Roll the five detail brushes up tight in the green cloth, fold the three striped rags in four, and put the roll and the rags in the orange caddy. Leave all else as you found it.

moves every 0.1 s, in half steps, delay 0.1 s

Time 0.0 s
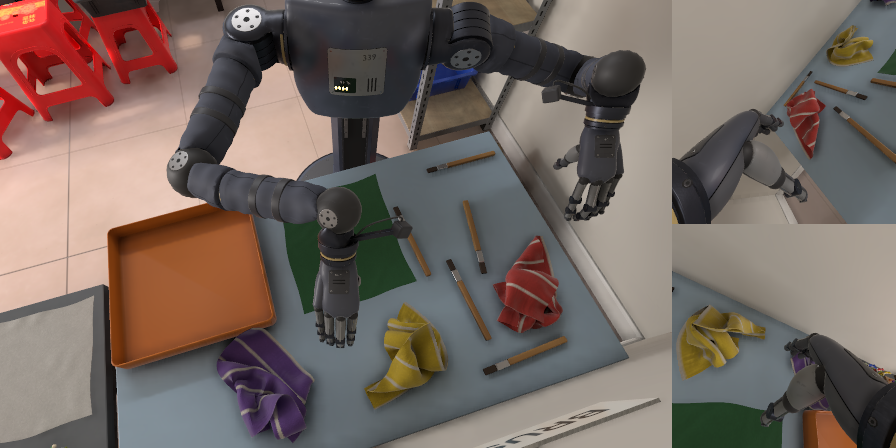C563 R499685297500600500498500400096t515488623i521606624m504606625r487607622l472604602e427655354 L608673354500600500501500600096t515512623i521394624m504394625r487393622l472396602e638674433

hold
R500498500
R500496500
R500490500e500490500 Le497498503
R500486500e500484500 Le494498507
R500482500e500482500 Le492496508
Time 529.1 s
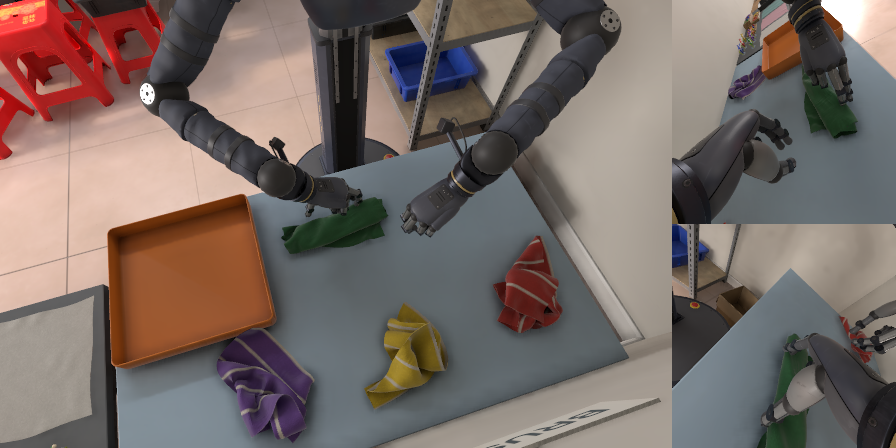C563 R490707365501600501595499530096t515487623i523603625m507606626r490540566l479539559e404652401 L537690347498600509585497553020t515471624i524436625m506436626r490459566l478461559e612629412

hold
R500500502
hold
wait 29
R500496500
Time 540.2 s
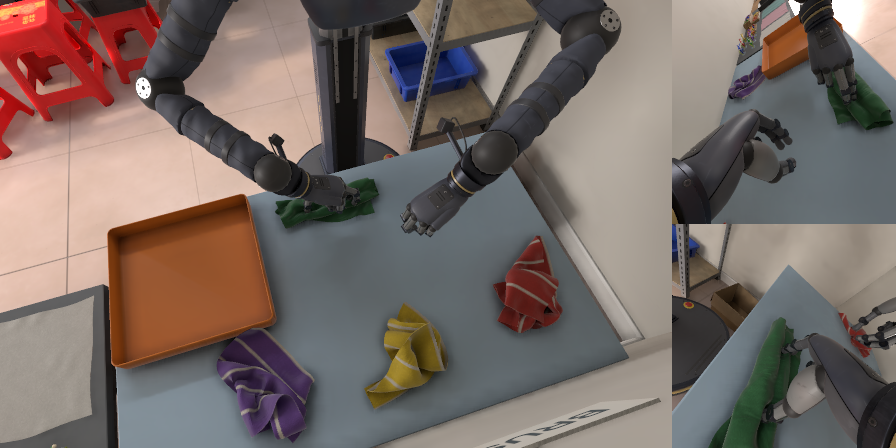C563 R488710368503600500597498525096t516491623i523599626m506606625r490540566l479539559e401651404 L537690347498600509585497553020t515471624i524436625m506436626r490459566l478461559e612629412

hold
hold
Ri499496501
Rt500501500
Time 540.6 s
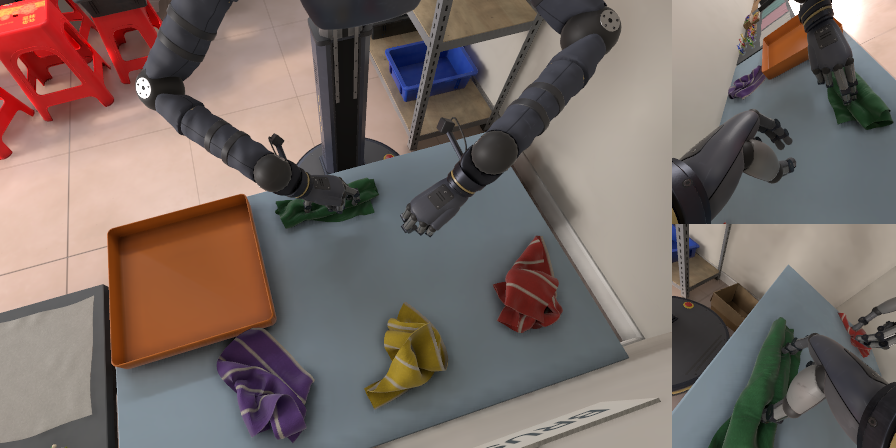C563 R488710368503600500597497524096t516491623i523598626m506607626r490540566l479539559e401651405 L537690347498600509585497553020t515471624i524436625m506436626r490459566l478461559e612629412

hold
hold
Ri499497501
hold
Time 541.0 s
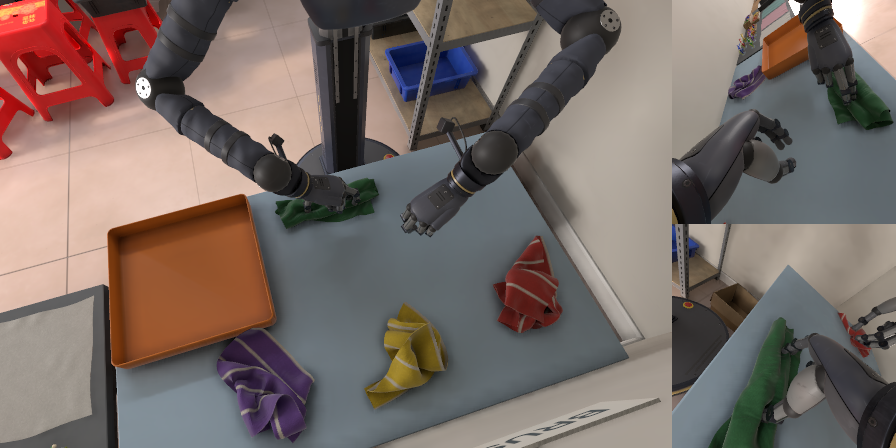C563 R488710368503600500597497524096t516491623i523598626m506607626r490540566l479539559e401651405 L537690347498600509585497553020t515471624i524436625m506436626r490459566l478461559e612629412

hold
Ri499498500
Ri499499500
Ri499500500
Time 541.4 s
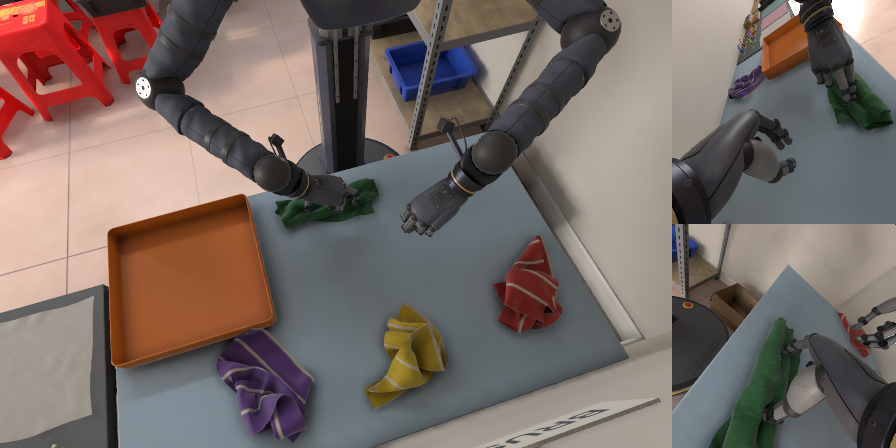C563 R488710368503600500597497524096t516491623i523598626m506607626r490540566l479539559e401651405 L537690347498600509585497553020t515471624i524436625m506436626r490459566l478461559e612629412

Rm502500499
Ri499500500m502499499
hold
Ri499501499
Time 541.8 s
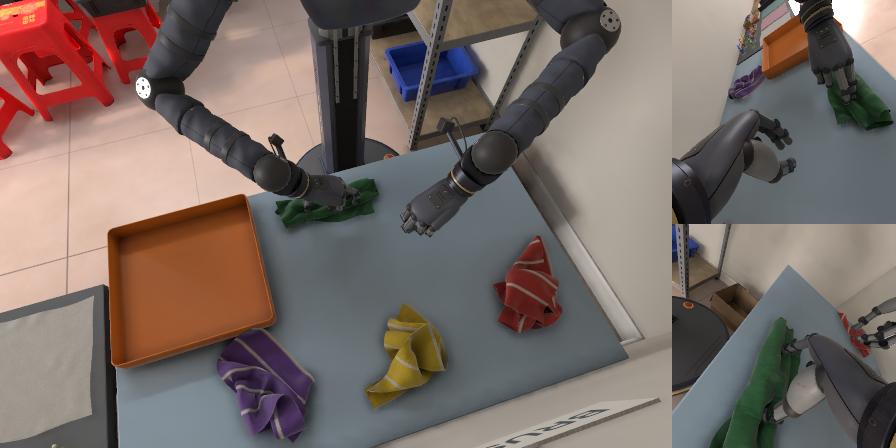C563 R488710368503600500597497524096t516492623i523598626m506607625r490540566l479539559e401651405 L537690347498600509585497553020t515471624i524436625m506436626r490459566l478461559e612629412

hold
hold
Ri499498501m502498501
Ri499497501
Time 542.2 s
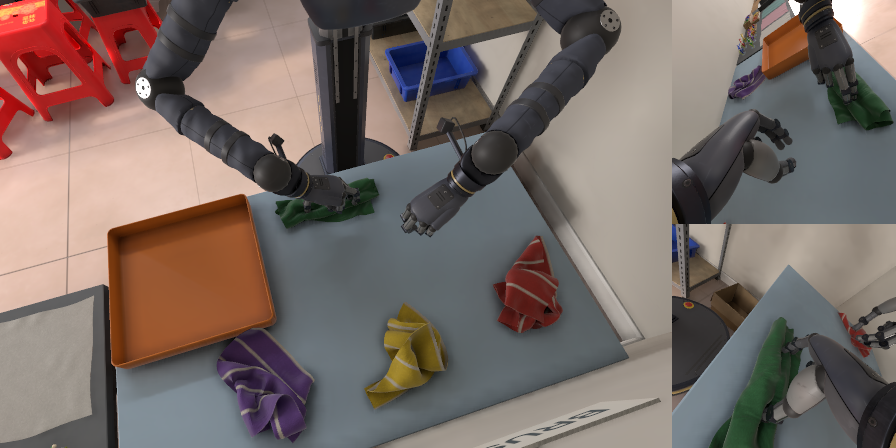C563 R488710368503600500597498524096t516492623i523599626m506607624r490540566l479539559e401651405 L537690347498600509585497553020t515471624i524436625m506436626r490459566l478461559e612629412

hold
Ri499499500
hold
hold
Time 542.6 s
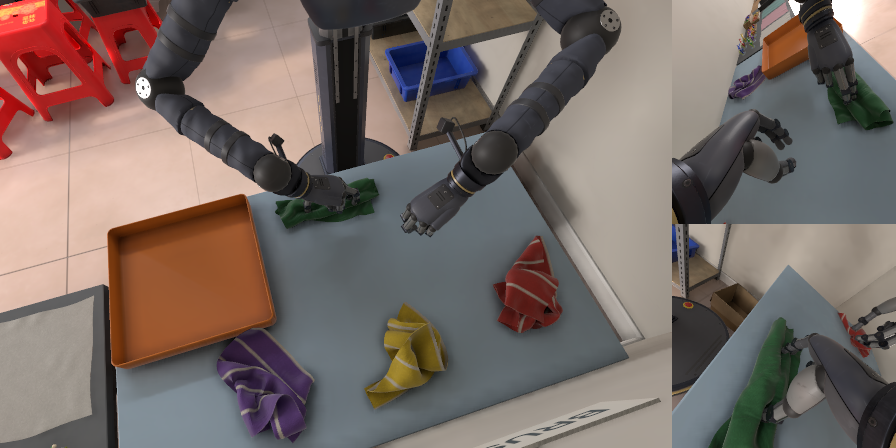C563 R488710368503600500597497524096t516492623i523598626m506606625r490540566l479539559e401651405 L537690347498600509585497553020t515471624i524436625m506436626r490459566l478461559e612629412

Ri499498501
hold
Ri499499500
hold
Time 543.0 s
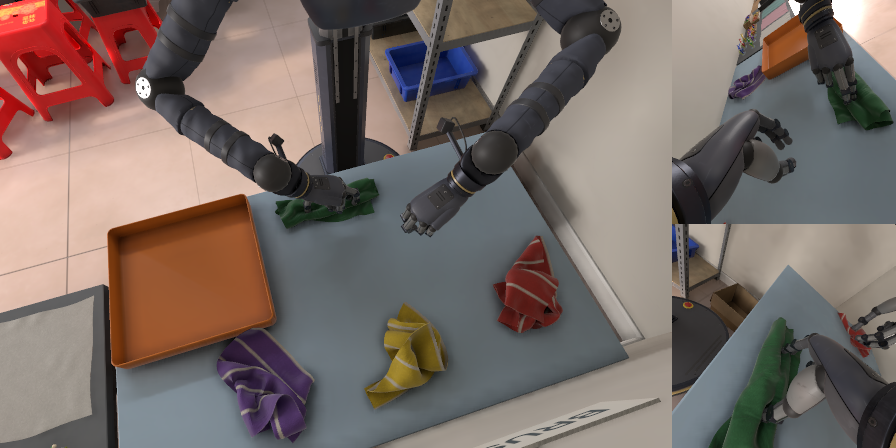C563 R488710368503600500597497524096t516492623i523598627m507606625r490540566l479539559e401651405 L537690347498600509585497553020t515471624i524436625m506436626r490459566l478461559e612629412

Ri499501499m501499501
hold
Ri498500500
hold
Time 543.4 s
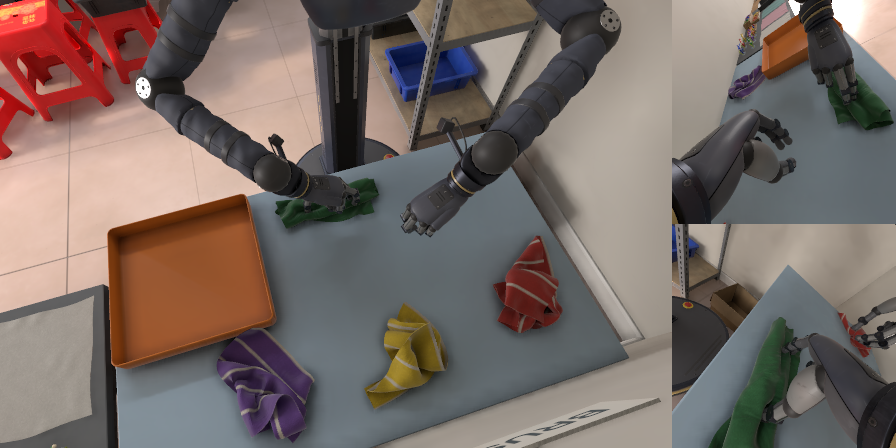C563 R488710368503600500597497524096t516492623i523599626m506607626r490540566l479539559e401651405 L537690347498600509585497553020t515471624i524436625m506436626r490459566l478461559e612629412

Ri498499500
Ri499498500
hold
Ri499497501
